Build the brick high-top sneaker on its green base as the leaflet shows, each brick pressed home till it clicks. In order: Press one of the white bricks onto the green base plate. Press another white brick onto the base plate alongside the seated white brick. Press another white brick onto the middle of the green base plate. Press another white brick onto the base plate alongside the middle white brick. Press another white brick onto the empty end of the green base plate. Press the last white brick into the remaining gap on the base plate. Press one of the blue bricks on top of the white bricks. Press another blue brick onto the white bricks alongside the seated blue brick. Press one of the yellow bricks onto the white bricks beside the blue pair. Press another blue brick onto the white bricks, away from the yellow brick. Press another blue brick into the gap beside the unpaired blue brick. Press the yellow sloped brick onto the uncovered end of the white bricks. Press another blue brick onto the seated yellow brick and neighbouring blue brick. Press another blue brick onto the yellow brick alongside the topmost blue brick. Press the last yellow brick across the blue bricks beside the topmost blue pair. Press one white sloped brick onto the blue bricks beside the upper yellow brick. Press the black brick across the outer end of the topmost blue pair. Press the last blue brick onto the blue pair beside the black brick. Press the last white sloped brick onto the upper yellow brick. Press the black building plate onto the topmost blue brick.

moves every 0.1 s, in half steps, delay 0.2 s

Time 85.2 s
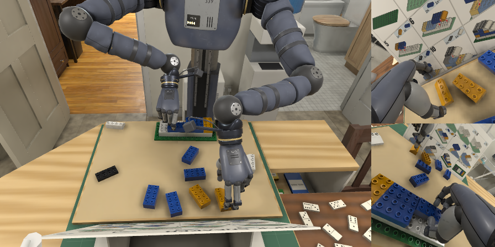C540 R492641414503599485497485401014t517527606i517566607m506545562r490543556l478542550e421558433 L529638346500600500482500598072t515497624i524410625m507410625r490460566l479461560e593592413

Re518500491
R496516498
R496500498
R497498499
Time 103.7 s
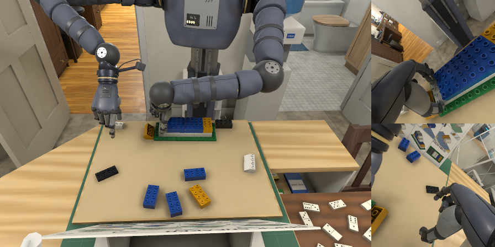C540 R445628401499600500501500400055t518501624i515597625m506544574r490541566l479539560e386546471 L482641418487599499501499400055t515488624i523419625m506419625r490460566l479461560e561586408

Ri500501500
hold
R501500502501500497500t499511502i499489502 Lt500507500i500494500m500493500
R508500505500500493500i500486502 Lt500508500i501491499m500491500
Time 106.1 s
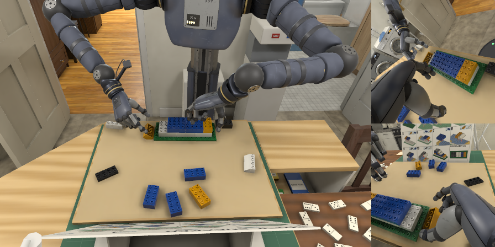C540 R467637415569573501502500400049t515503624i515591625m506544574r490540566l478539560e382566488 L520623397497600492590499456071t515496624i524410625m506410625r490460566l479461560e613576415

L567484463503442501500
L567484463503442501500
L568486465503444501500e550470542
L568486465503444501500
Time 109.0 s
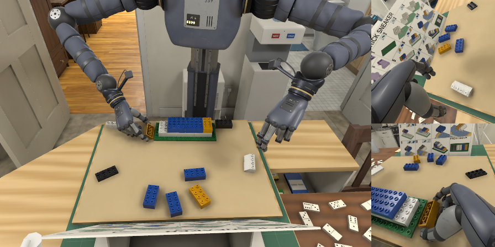C540 R467646415569573501502500400045t515506624i515587625m506544574r490540566l478539560e384574489 L562617375500600499572501570071t515496624i524410625m506410625r490460566l479461560e643563441

Rt500499500i500499500
Rt500507500i500493500m500500499r500500499l500500499
Rt501515499i501485499m500500497r500500497l501500497
R500498500t501522498i502479498
R500490496500500507500m500500497r500500497l501501497
R501482490500502514500t501522497i502479497m500500497r500500497l501500498
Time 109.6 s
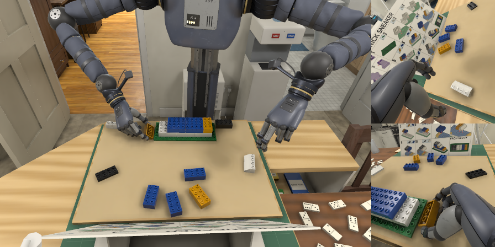C540 R467646415569573501502500400039t515510624i515583625m506544572r490540564l479539558e384574489 L562617375500600499572501570071t515496624i524410625m506410625r490460566l479461560e643563441

R501478483500504531500m500500497l500500498e504508495
R503480475500504545500m500500497r500500497l500500498
R503486467501506558500
R502488458501508566500m500500497r499500497l500501498
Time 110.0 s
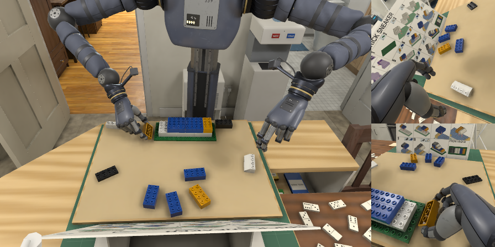C540 R466643412556583500500500400038t515510624i515583626m506544569r491540561l479540555e384574488 L562617375500600499572501570071t515496624i524410625m506410625r490460566l479461560e643563441

R504490457503508569500
R506492456504508568500t502521498m500500497r500501498l500501498e558506382
R506496456505508570500e573500375
R504498457507508571500e587498378
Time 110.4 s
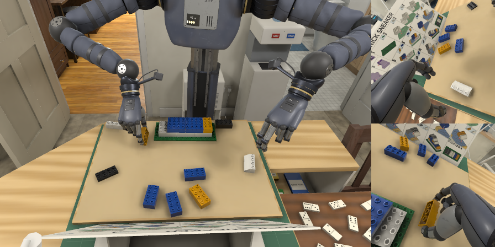C540 R465642404513599500494501400038t515510624i515583626m506544565r490540558l479541553e390578473 L562617375500600499572500570071t515496624i524410625m506410625r490460566l479461560e643563441

R504500457507508571500m500501498r499501499l500501499e599496387
R504504457508508570500e610476389
R504506457508508570500e624456393
R503508456510508569500r500502499e634450405
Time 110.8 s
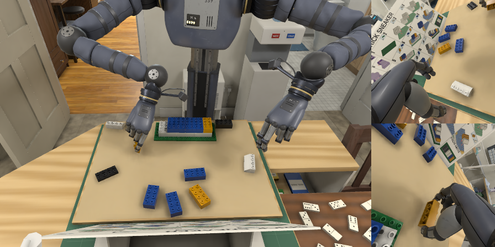C540 R464641395463593505488501401039t515510624i515583625m506545563r490541557l478542551e408578448 L562617375500600499572500570071t515496624i524410625m506410625r490460566l479461560e643563441

R501510460508506563500e633470429
R500512465508506554500
R500516477507504538500
R499520487505502523500
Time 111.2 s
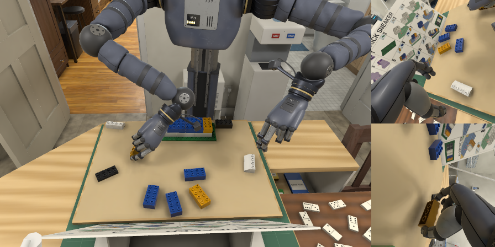C540 R463642387425565514482501402039t515510624i515583625m506545562r490543556l478542551e434569429 L562617375500600499572500570071t515496624i524410625m506410625r490460566l479461560e643563441

R497514495
hold
hold
hold
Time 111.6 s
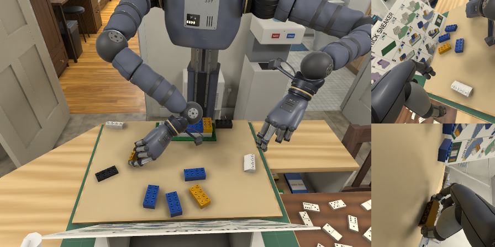C540 R462645384417553517480501402039t515510624i515582625m506545562r490543556l478542551e446573426 L562617375500600499572501570071t515496624i524410625m506410625r490460566l479461560e643563441

Rt501511499i501490499
Rt500501500i500500501
Rt500498500i500501500
Rt500497500i500502500
Rt500497500i500503500
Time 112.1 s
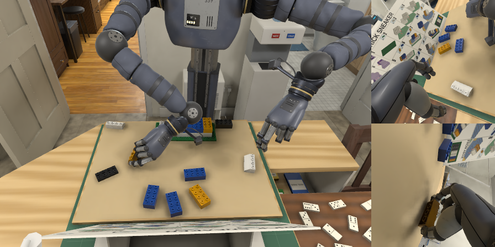C540 R462645384417553517480501402040t515509624i515583625m506545562r490543556l478542551e446573426 L562617375500600499572501570071t515496624i524410625m506410625r490460566l479461560e643563441

Rt500494500i500507500m500499503r500499502l500499501
Rt500496500i500505500m500499507r500500504l501497503
Rt500498500m500499509r500499504l500499504
Rr500497504l500499503
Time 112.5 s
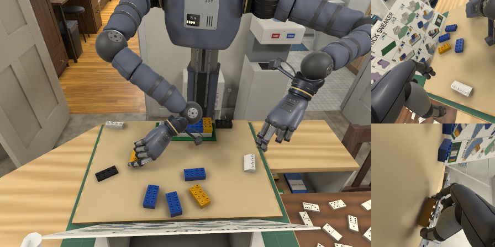C540 R462645384417553517480501402046t515505624i515588626m506545563r490543556l478542551e446573426 L562617375500600499572501570071t515496624i524410625m506410625r490460566l479461560e643563441

Rm500500505r500497504l500501504
Rr500499504l501499504
Rr500501503l501499504
R500498500498500497500r500500502
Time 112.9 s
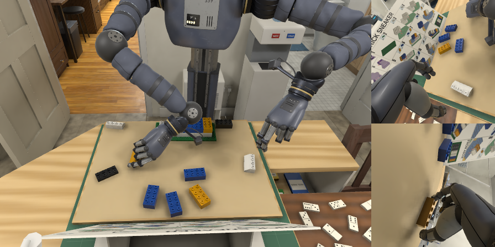C540 R462645384417553517480501402049t515503624i515590626m506543572r490540562l478540555e446573426 L562617375500600499572501570071t515496624i524410625m506410625r490460566l479461560e643563441

R500494500497500488500r500500502
R497486499495500477500
R494478501493500462500
R492472503490500450500e417460518
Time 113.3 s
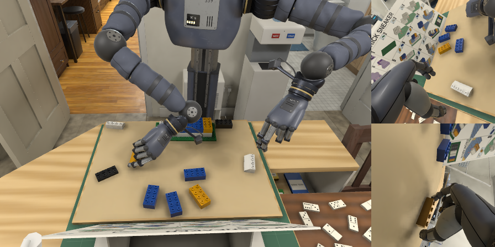C540 R462644384419557516480500402049t515503624i515590626m506544574r490540565l479539559e444572427 L562617375500600499572501570071t515496624i524410625m506410625r490460566l479461560e643563441

R492468503488502439500e403452530
R492470503488502435500e394460545
R490472504487500433500
R489474502488500435500
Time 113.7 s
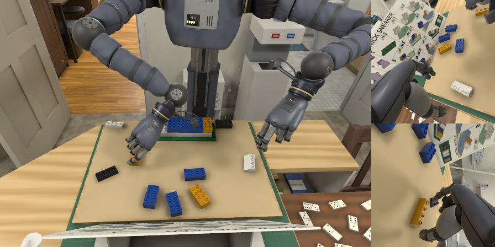C540 R462640384443582511480500402049t515503624i515590626m506544574r490540566l479539559e427564431 L562617375500600499572501570071t515496624i524410625m506410625r490460566l479461560e643563441

R489482502489500441500
R492494503491500456500
R497508502495500473500
R500512500496500486500
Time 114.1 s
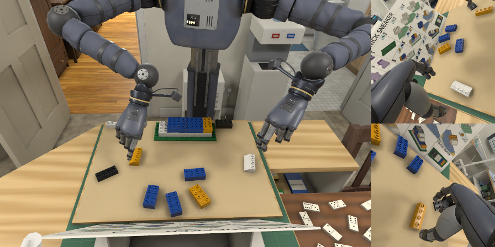C540 R462635384486599503480500402049t515503624i515590626m506544574r490540566l479539559e406561444 L562617375500600499572501570071t515496624i524410625m506410625r490460566l479461560e643563441

R499508498
hold
hold
hold
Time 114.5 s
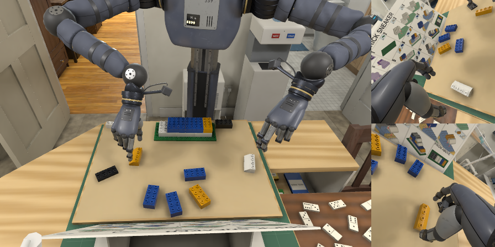C540 R462637384500600500481500402049t515503624i515590626m506544574r490540566l479539559e401563450 L562617375500600499572501570071t515496624i524410625m506410625r490460566l479461560e643563441

Ri500501500m500500501
Rt500496500i502505500m499501512
Rt500491500i505510500m498513534
Rt500487499i506510500m499544547
Rt500489499i506510499m501557537
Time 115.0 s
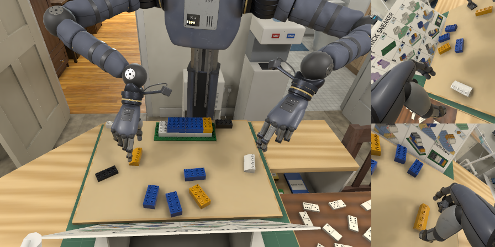C540 R462637384499600500480500402053t515500625i516594626m506543582r490540566l479539559e401563450 L562617375500600499572501570071t515496624i524410625m506410625r490460566l479461560e643563441

Rm502546516
Rm501525501
hold
hold
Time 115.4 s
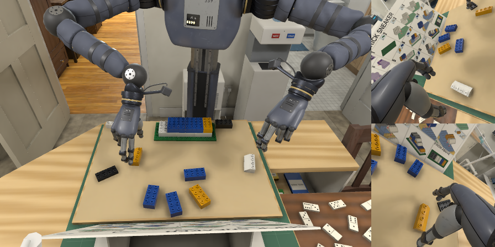C540 R462637384499600500480500402096t515488623i523604625m506600626r490540566l479539559e401563450 L562617375500600499572501570071t515496624i524410625m506410625r490460566l479461560e643563441

R501494502502490499500t500505501i501498500m500498500 L487504498502504499500
R501492502502480499500t500514501i501490500m500489500 L474508495502510499500
R498504501500480500500t500515501i500489500m500487500 L451514493500516500500
R497520502500486500500t500506500i500492499m500488500 L433520490500522500500
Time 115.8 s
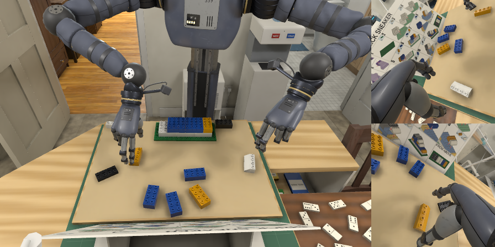C540 R462636384500600500485500401096t515491624i524601626m506604625r490540566l479539559e401563450 L560617375500600500573500568071t515496624i524410625m506410625r490460566l479461560e642564440

R498518501500492500500t500504500m500494500 L414526487500530500500e446528439
Rt500505500i500499500m500498500 L405530484500534500500e436528434
R500500500t500510500i500497500m500498500r500500498l500500499 L401532484500536500500
Rt499500500i500498500m500499500r500499500l500500501 L400534487500534500500
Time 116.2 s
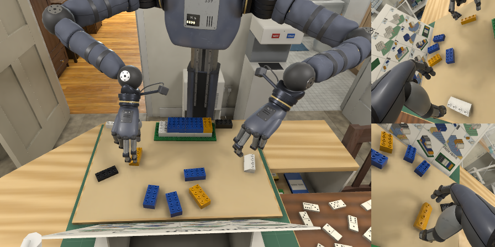C540 R462639384500600500494500400074t515502624i524592625m506591625r490540566l479539559e400563452 L545622372500600500585500553071t515496624i524410625m506410625r490460566l479461560e634569430

Rt500497500r500500501l500500501 L400534487498534501500
Rr500500501 L402534486498534501500
L412534487500530500500
Rl500500499 L427532489500526500500
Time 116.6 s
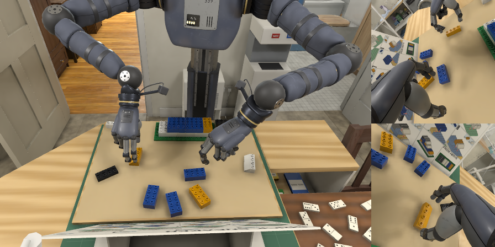C540 R462639385500600500494500400070t515505624i524590625m506590625r490540566l479539560e399563452 L524630369501600500596499530071t515496624i524410625m506410625r490460566l479461560e617576417

L452530495498518501500
L475526497498510501500
L490516499
hold
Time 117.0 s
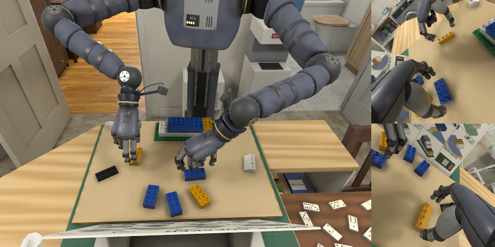C540 R462639384500600500494500400071t515504624i524590625m506590625r490540566l478539559e399563452 L510637367501600500599499513071t515496624i524410625m506410625r490460566l479461560e601581411

hold
hold
R500510500
R500520500499498498500
R501526502
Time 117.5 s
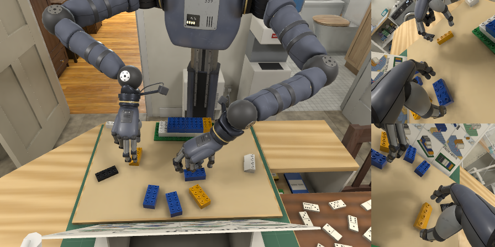C540 R462639385500600500494500400071t515504624i524590625m506590625r490540566l478539559e399563452 L509638367501600500599499512071t515496624i524410625m506410625r490460566l479461560e599582410

R498528501
R500524500
R500516500
R500508500
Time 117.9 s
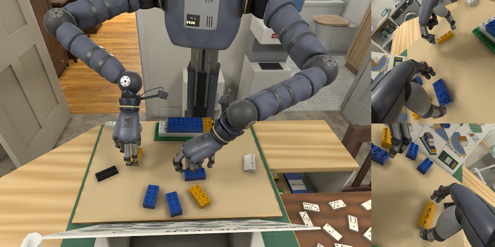C540 R462644385500600500495500400071t515504624i524590625m506590625r490540566l478539559e400566452 L509638367501600500599500512071t515496624i524410625m506410625r490460566l479461560e599582410

hold
hold
Rt500504500i500495500m500496500
Rt500505500m500495500
Rt500505500i500495500m500495500
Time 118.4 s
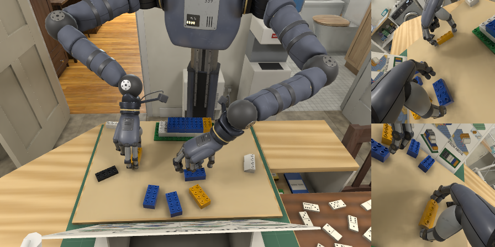C540 R462646384501600500495500400071t515504624i524590625m506590625r490540566l478539559e400567452 L509638367501600500599500512071t515496624i524410625m506410625r490460566l479461560e599582410

Rt500505500i500495500m501495500
Rt500499500i500495500m501495500
Rt500501500i500499500m501500500
Rt501517499i499494500m500494499r500500498l501500499
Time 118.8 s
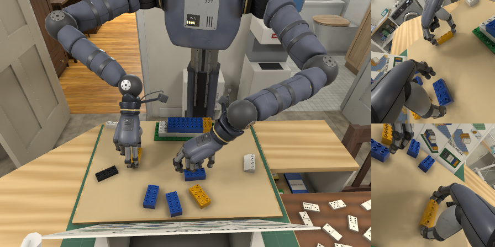C540 R462646384500600500495500400061t515508624i524584625m506585625r490540566l478539559e400567452 L509638367501600500599500512071t515496624i524410625m506410625r490460566l479461560e599582410

Rt502534495i499487499m499488498r500500497l501500497
R501498502t503542490i498480497m499481495r500500497
R503484505r500500497l501500497
R506468513502500499500t503541489i498477496m499478494r500500497
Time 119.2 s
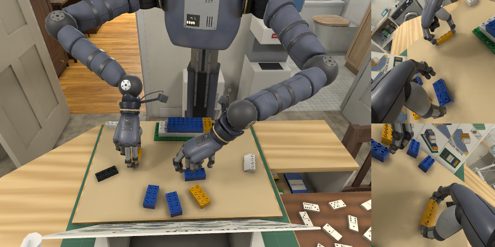C540 R462646384500600500495500400058t515510624i524583625m507584625r490540564l479539558e400567452 L509638367501600500599500512071t515496624i524410625m506410625r490460566l479461560e599582410

R520460537502498496500m499479495r500500497l501501498
R536458565501496494500r500500497l500500498
R549464590502496492500
R554472603504494491500r500501497l500500498
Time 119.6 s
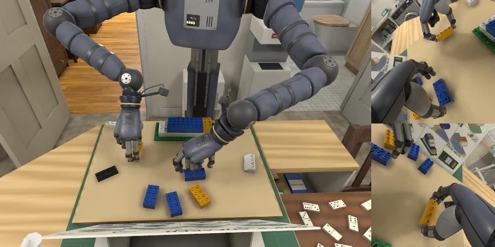C540 R464640388502600501496501400057t515511625i523583625m506583625r490540561l479539555e399565453 L509638367501600500599499512071t515496624i524410625m506410625r490460566l479461560e599582410

R553482601504494491500e498506508
R548492585502496492500e503510501
R538508557r499501499l500501499
R524518532503498498500
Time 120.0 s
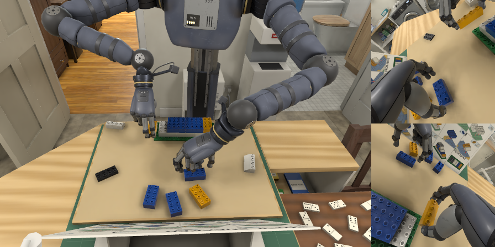C540 R475634408508600502499502400057t515511625i523583625m506583625r490540558l479539553e396565456 L509638367500600500599500512071t515496624i524410625m506410625r490460566l479461560e599582411

R513514513
Rr500501499l500501499
R500500500
hold
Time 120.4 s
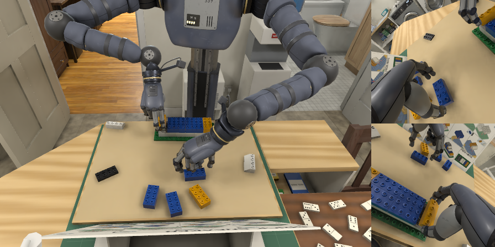C540 R481636417510599503501503400057t515511625i523583625m506583625r490541557l479540552e398568455 L509638367501600500599500512071t515496624i524410625m506410625r490460566l479461560e599582411

hold
hold
R502510499501498497500 L502508499
R506518501 L502518499
R509514506 L500528500
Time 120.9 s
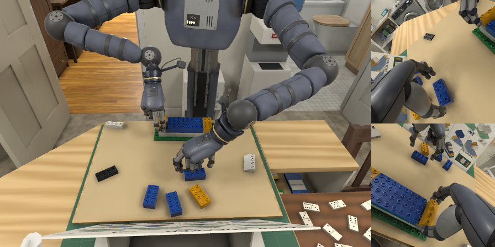C540 R481636417510599503501503400057t515511625i523583625m506583625r490542556l478541551e398568455 L509638367500600500599500512071t515496624i524410625m506410625r490460566l479461560e599582411

R514506510499500503500 L498530501
R512510509497500511500 L500524500
R507512503493500519500 L502516499e500500500
R503518501495498515500 L502508499
